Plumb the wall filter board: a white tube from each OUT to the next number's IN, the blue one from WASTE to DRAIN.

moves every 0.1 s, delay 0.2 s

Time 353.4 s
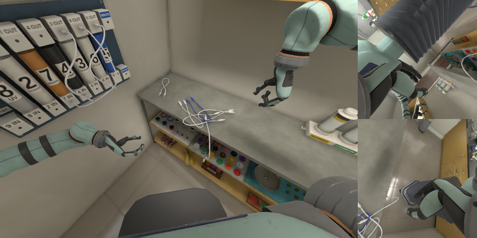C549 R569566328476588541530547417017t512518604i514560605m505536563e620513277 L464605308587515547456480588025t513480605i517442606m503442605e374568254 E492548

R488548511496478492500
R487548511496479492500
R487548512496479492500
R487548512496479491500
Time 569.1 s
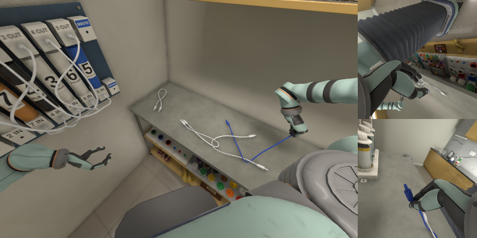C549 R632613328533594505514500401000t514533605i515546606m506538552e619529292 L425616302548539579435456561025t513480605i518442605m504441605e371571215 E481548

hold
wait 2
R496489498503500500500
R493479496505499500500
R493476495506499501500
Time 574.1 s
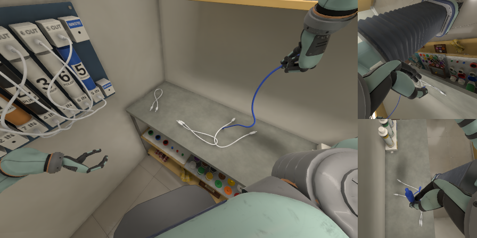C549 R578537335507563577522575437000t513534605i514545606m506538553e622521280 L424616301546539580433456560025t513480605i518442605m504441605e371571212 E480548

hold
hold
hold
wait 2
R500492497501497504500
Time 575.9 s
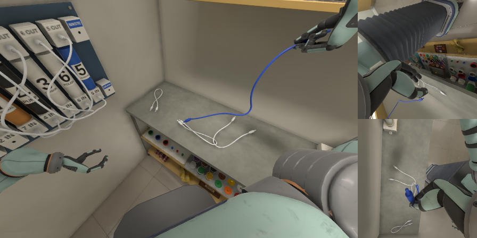C549 R577524334479557580511582445000t513534605i514545606m506538553e624523276 L424616301546539580433456560025t513480605i518442605m504441605e371571212 E480548

hold
hold
hold
hold
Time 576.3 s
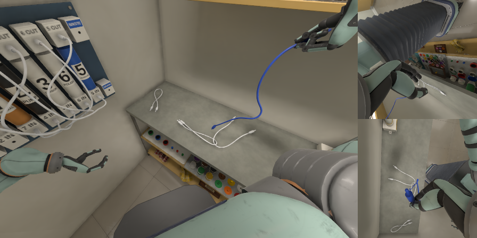C549 R577524334479556580511583445000t513534605i514545606m506538553e624523276 L424616301546539580433456560025t513480605i518442605m504441605e371571212 E480548

hold
hold
hold
hold
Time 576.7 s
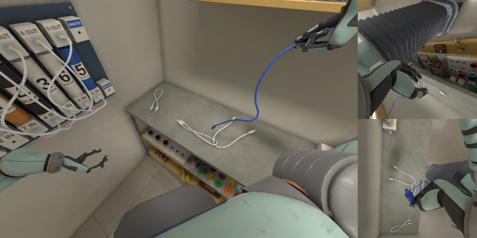C549 R577524334479556580511582444000t513534605i514545606m506538553e624523276 L424616301546539580433456560025t513480605i518442605m504441605e371571212 E480548

hold
hold
hold
hold
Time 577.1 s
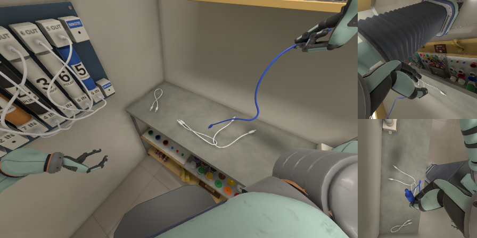C549 R577524334479556580511582444000t513534605i514545606m506538553e624523276 L424616301546539580433456560025t513480605i518442605m504441605e371571212 E480548

hold
hold
hold
hold
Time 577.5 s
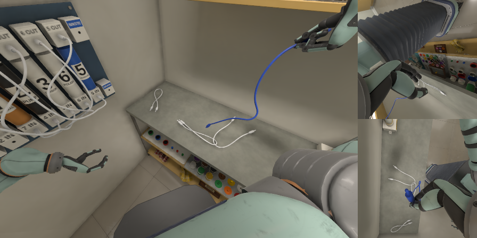C549 R577524334479556580511582444000t513534605i514545606m506538553e624523276 L424616301546539580433456560025t513480605i518442605m504441605e371571212 E480548

hold
hold
hold
hold
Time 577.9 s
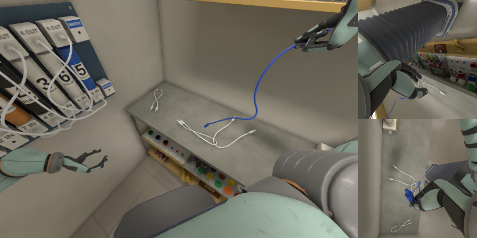C549 R577524334479556580511582444000t513534605i514545606m506538553e624523276 L424616301546539580433456560025t513480605i518442605m504441605e371571212 E480548

hold
hold
hold
hold
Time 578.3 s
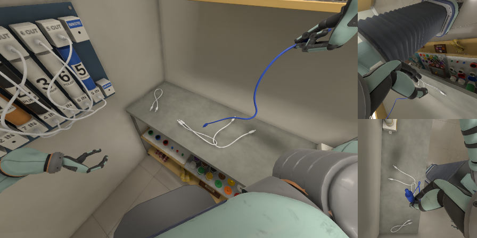C549 R577524334479556580511582444000t513534605i514545606m506538553e624523276 L424616301546539580433456560025t513480605i518442605m504441605e371571212 E480548

hold
hold
hold
hold
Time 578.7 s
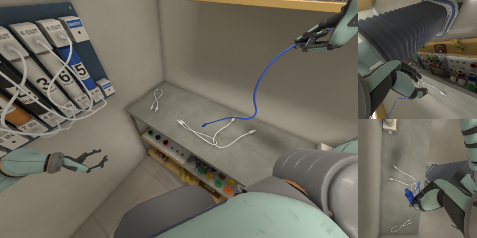C549 R577524334479556580511582444000t513534605i514545606m506538553e624523276 L424616301546539580433456560025t513480605i518442605m504441605e371571212 E480548

hold
hold
hold
hold
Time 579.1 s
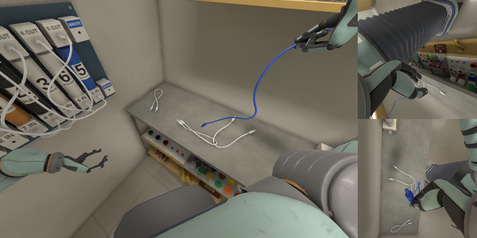C549 R577524334479556580511582444000t513534605i514545606m506538553e624523276 L424616301546539580433456560025t513480605i518442605m504441605e371571212 E480548

hold
hold
hold
hold
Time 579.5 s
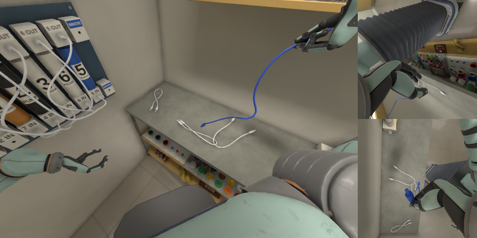C549 R577524334479556580511582444000t513534605i514545606m506538553e624523276 L424616301546539580433456560025t513480605i518442605m504441605e371571212 E480548

hold
hold
hold
hold
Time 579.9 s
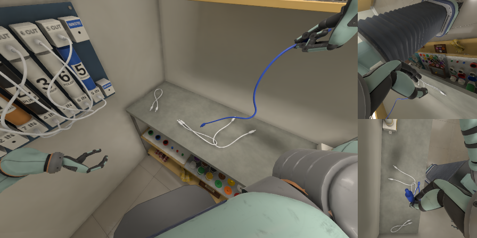C549 R577524334479556580511582444000t513534605i514545606m506538553e624523276 L424616301546539580433456560025t513480605i518442605m504441605e371571212 E480548

hold
hold
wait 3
R499498499
R497498499
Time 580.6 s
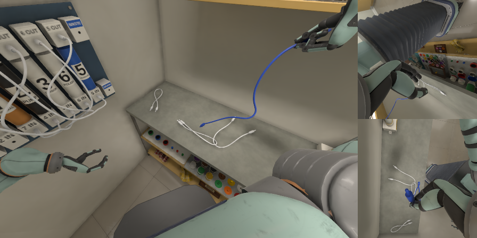C549 R577524334479556580511582444000t513534605i514545606m506538553e624523276 L424616301546539580433456560025t513480605i518442605m504441605e371571212 E480548

R495499499500499500500
R493499499
R491498498
R490498498500499500500
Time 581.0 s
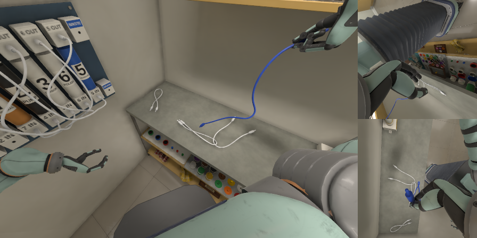C549 R575524334479557580511582444000t513534605i514545606m506538553e624523276 L424616301546539580433456560025t513480605i518442605m504441605e371571212 E480548

R489498499
R487498499500499501500t502522490i505476489m500500499
R485499498500498501500t501515494i503484493
R483499498500498500500t501516494i503482493
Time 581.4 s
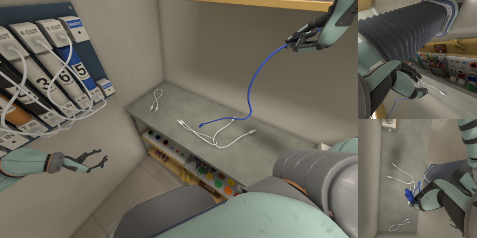C549 R571524334478557579512582444000t513534605i514545606m506538553e623521279 L424616301546539580433456560025t513480605i518442605m504441605e371571212 E480548

R482498499501498500500
R483498499t502519492i504479491
R485498498500498500500t502522490i504477489
R487498498t502525489i504475487
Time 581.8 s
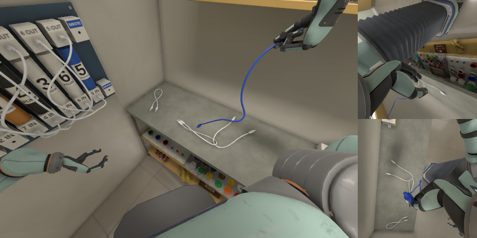C549 R563524334476556579513583445000t514533605i515545606m506538552e621519283 L424616301546539580433456560025t513480605i518442605m504441605e371571212 E480548

R488499498500499501500t503527487i506472485
R490499498t502525489i505474487
R492498499500499500500t501517493i503481492
R493498499t501515494i503484493
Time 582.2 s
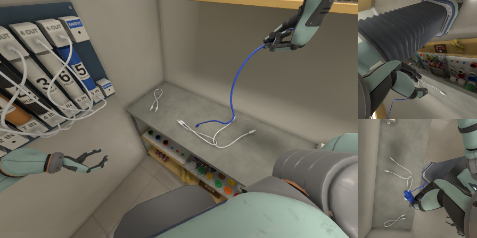C549 R557524333474556578514582445000t513534605i514545606m506538552e618517286 L424616301546539580433456560025t513480605i518442605m504441605e371571212 E480548

R495498498500499500500
R497498498i502483493
hold
R500499499
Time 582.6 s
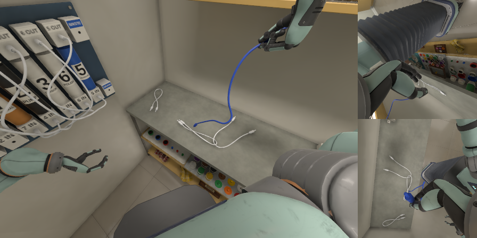C549 R554524333473557578515582445000t513534605i514545606m506538552e617515289 L424616301546539580433456560025t513480605i518442605m504441605e371571212 E480548

hold
hold
hold
hold
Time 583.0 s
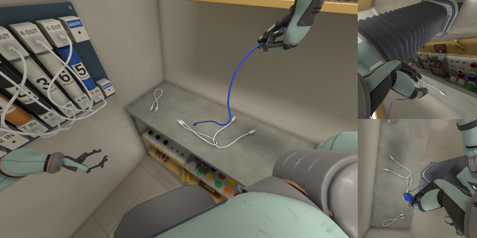C549 R553524334473557578515582445000t515533605i516545606m506538552e616515289 L424616301546539580433456560025t513480605i518442605m504441605e371571212 E480548

hold
hold
hold
hold
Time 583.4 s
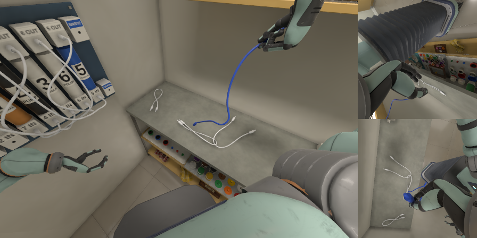C549 R553524334473557578515582445000t515533605i516545606m506538552e616515289 L424616301546539580433456560025t513480605i518442605m504441605e371571212 E480548

hold
hold
R500498498 L520499506500499500500
L541500514499498500500
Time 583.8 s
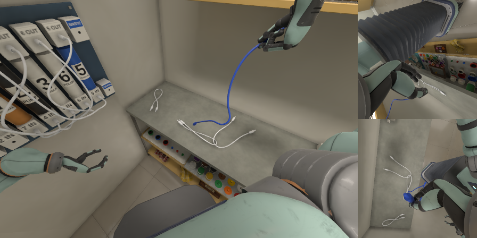C549 R553524334473557578515582445000t515533605i516545606m506538552e616515289 L424616301546539580433456560025t513480605i518442605m504441605e371571212 E480548

L547501517499497500500
L548501517499497500500
L547500517499498500500
L547500516499498500500
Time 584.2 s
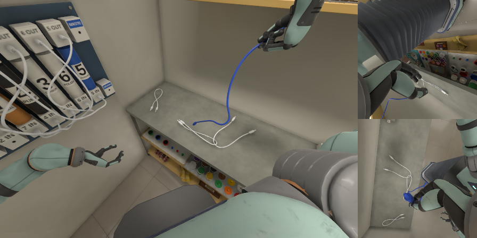C549 R553524333473557578515582445000t515533605i516545606m506538552e616515289 L440617307543540581431456558025t513480605i518442605m504441605e373576221 E480548

L546501515499497500500
L546501516499497500500
L546501516499497499500
L546501516
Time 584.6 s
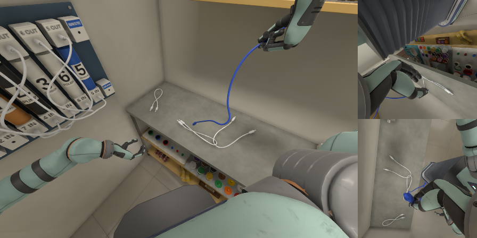C549 R553524333473557578515582445000t515533605i516545606m506538552e616515289 L461618315540541582429457556025t513480605i518442605m504441605e379583237 E480548

L546501516499498500500
L546501516499497500500
L546501516499497500500
L546501516499497500500
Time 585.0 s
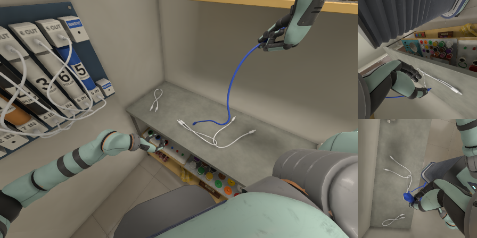C549 R553524333473557578515582445000t515533605i516545606m506538552e616515289 L482619323538542583427459554025t513480605i518442605m504441605e392590253 E480548

L545501516499497500500
L544501516499497500500
L540501514
L534501512499498500500
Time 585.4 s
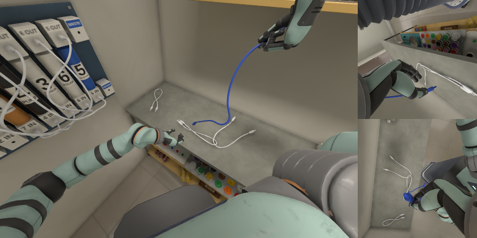C549 R553524333473557578515582445000t515533605i516545606m506538552e616515289 L503620331534543583425459552025t513480605i518442605m504441605e409595265 E480548

L523500508
L512500503500499500500
L504500501
L500499500
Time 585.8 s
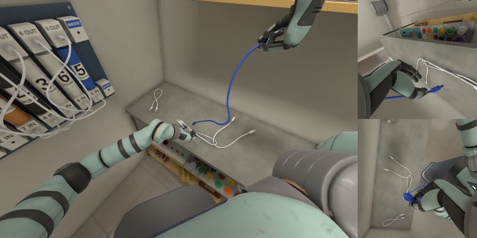C549 R553524333473557578515582445000t515533605i516545606m506538552e615515289 L516621336533544584424460551025t513480605i518442605m504441605e424595272 E480548

hold
hold
hold
hold
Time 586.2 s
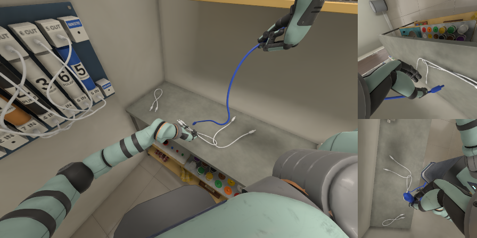C549 R553524333473557578515582445000t515533605i516545606m506538552e616515289 L517621337532544584424460550025t513480605i518442605m504441605e426596273 E480548

hold
hold
L498499499
hold
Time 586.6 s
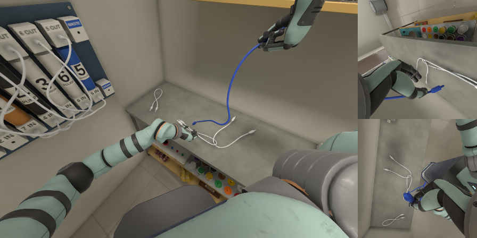C549 R553524333473557578515582445000t515533605i516545606m506538552e616515289 L517621337532544584424460550025t513480605i518442605m504441605e426596273 E480548

hold
hold
L510501510503501498500
L520503521505502496500
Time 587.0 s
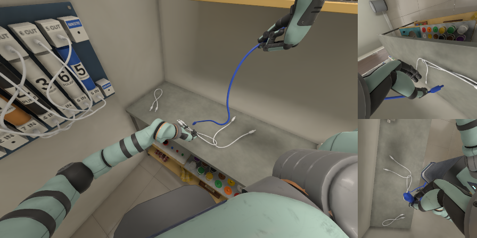C549 R553524333473557578515582445000t515533605i516545606m506538552e616515289 L516621337532544584423460550025t513480605i518442605m504441605e426596273 E480548

L518505523504501497500
L512507520
L507505513501500499500
L503502507
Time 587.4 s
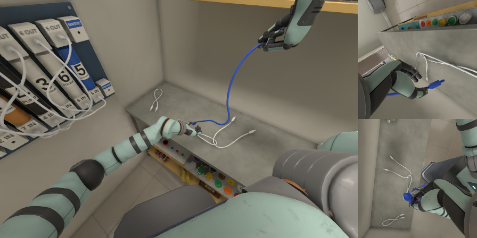C549 R553524333473557578515582445000t515533605i516545606m506538552e616515289 L523624346535539585423460550025t513480605i518442605m504441605e433595275 E480548

L500500503
hold
L500498499
hold
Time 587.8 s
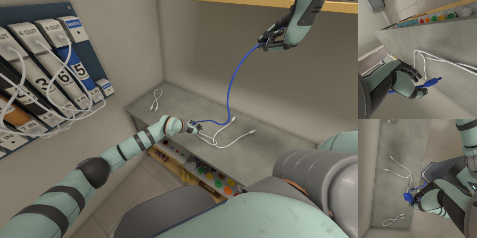C549 R553524333473557578515582445000t515533605i516545606m506538552e616515289 L525625349536538585423461550025t513480605i518442605m504441605e438594276 E480548

hold
hold
hold
hold
